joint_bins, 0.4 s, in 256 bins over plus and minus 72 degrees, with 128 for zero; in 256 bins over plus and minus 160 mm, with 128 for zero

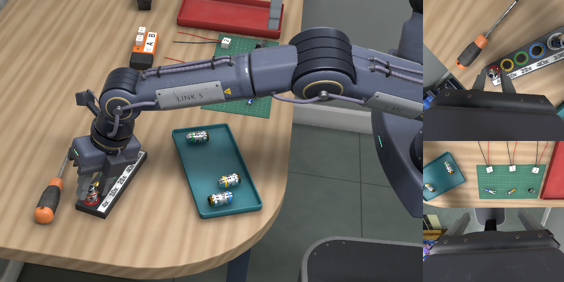R joints -29 22 -3 96 -18 71 33, 423 -88 226, 0 0 -100, 0 -100 0, 110. L joints 6 66 2 41 -25 57 -50, 725 282 41, 26 3 -97, -76 -61 -23, 32. Torso joints 534. Camera 519 1147 944, 0 -75 -66, -100 -6 7

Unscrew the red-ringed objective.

128 128 128 128 128 128 128 255 132 129 140 127 116 131 47 74 128
